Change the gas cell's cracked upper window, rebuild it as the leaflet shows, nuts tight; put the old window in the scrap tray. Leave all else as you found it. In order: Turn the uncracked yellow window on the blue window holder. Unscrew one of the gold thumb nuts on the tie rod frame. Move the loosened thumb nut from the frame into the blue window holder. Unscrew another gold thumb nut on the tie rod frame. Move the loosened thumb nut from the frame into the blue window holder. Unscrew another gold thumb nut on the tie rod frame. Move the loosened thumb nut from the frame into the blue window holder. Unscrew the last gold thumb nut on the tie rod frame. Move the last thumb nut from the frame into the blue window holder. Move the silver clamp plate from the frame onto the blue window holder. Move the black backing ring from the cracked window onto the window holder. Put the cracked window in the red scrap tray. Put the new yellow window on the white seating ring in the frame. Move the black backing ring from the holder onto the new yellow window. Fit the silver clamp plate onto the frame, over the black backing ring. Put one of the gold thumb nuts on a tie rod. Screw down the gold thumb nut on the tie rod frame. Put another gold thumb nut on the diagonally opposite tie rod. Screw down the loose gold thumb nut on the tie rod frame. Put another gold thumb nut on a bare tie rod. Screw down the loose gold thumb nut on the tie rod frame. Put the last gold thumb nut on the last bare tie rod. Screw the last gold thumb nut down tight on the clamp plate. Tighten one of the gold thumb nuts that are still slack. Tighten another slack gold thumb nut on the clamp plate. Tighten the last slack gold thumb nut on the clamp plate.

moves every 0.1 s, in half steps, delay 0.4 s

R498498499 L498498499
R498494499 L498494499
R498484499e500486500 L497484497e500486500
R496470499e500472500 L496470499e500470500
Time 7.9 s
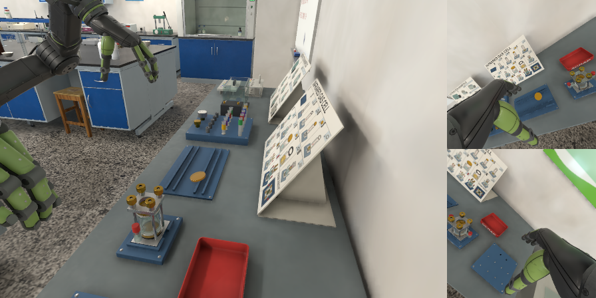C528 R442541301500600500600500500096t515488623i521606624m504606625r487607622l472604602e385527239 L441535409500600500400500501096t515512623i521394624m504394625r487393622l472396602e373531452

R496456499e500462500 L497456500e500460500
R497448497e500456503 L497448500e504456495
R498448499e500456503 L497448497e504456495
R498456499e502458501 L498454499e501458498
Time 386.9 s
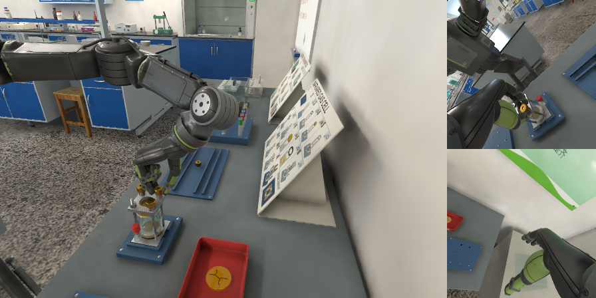C528 R428508259500600500591500458096t515488623i521606624m504606625r487607622l472604602e351494226 L468581359488599490596509474012t516467624i524440626m507440626r490458556l478458551e441524400

Lt499501500m500497500r500502506l500501504
L497496500t499500500r500500503l500501503
L496478505500498500500r500500502l500500502e499488502
L498458511500494500500r500500502e498468506
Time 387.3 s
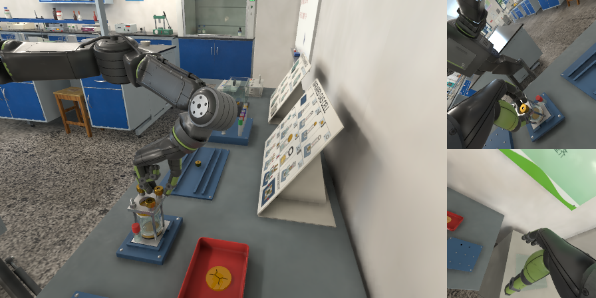C528 R428508259500600500591500458096t515488623i521606624m504606625r487607622l472604602e351494227 L468581359489599492596509473026t515474624i524433626m507434626r490459559l478460553e441523399

L505452546500478500500l501500502e493466539
L509458584500458500500r500500502e484480579
L513474614500430500500r500500502l500500502e471494613
L514490628500406500500l500500502e456506631
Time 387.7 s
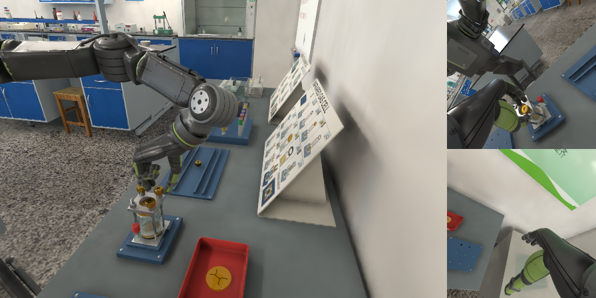C528 R428508259500600500591500458096t515488623i521606624m504606625r487607622l472604602e351494227 L468578359489599492596509474026t515474624i524433626m507433626r490460563l478460556e441522400

L515504632500394500500e436512635
L515514629498388499500e426518629
L516528622500386500500e413522615
L517542615500386500500
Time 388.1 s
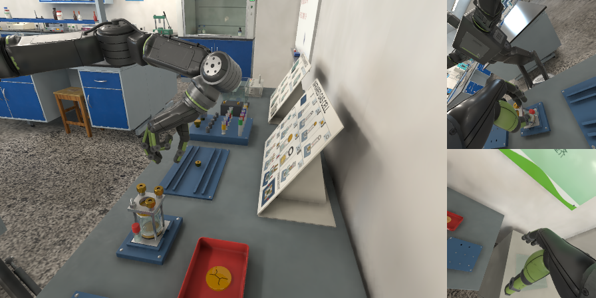C528 R428508259500600500591500458096t515488623i521606624m504606625r487607622l472604602e351494226 L470571382494599487597509524026t515474624i524433626m507433626r490460565l478461559e434517424

L516560604500386500500
L517576597500386500500
L516584583501396498500
L513584567500410497500
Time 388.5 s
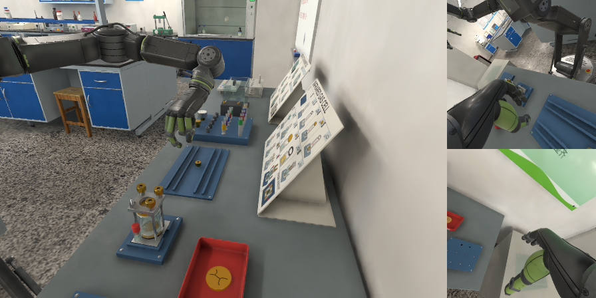C528 R428508259500600500591500458096t515488623i521606624m504606625r487607622l472604602e351494226 L474576407504599487554509584026t515474624i524433626m507433626r490460566l478461559e420520445

L507572541500434497500
L503554518501458498500
L502530504501480498500
hold
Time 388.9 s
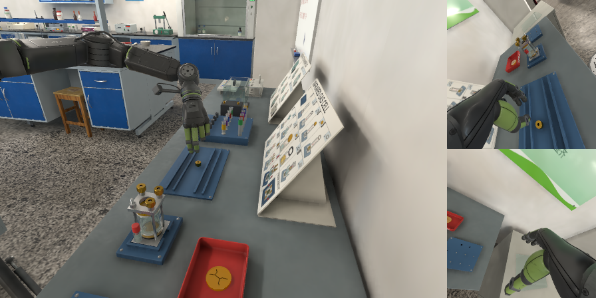C528 R428508259500600500591500458096t515488623i521606624m504606625r487607622l472604602e351494226 L478596429512599494468509594026t515474624i524433626m507433626r490460566l478461559e398527461

L497498497
hold
hold
hold
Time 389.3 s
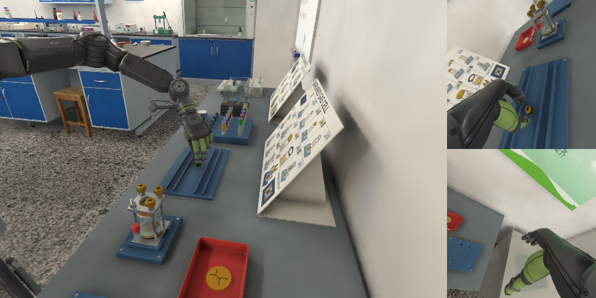C528 R428508259500600500591500458096t515488623i521606624m504606625r487607622l472604602e351494226 L479604432513599497450509586026t515474624i524433626m507433626r490460566l478461559e396527462

hold
L497496497
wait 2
L498506499
L498516499
L497518497
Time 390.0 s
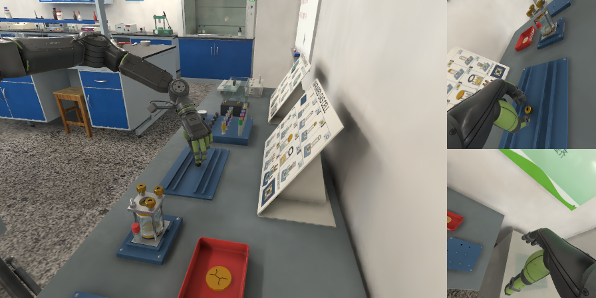C528 R428508259500600500591500458096t515488623i521606624m504606625r487607622l472604602e351494226 L479604432514599497450509586026t515474624i524433626m507433626r490460566l478461559e396527462

L497514497t500495500i499507500m500506500
L497508497
L498502499t500495500i500508499m500506499
Lt500496500i500506499m500506499
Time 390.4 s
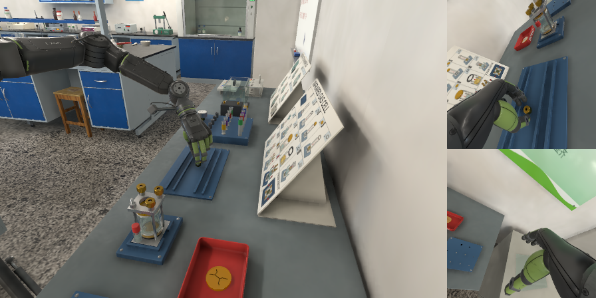C528 R428508259500600500591500458096t515488623i521606624m504606625r487607622l472604602e351494226 L479606432514599497450509586026t515474624i524433626m507433626r490460566l478461559e397527462

Lt500496500m500505500
Lt501494498m499502499
Lt501488496i499505498m499504498r500500497l501500498
Lt502482494i498508497m499506496
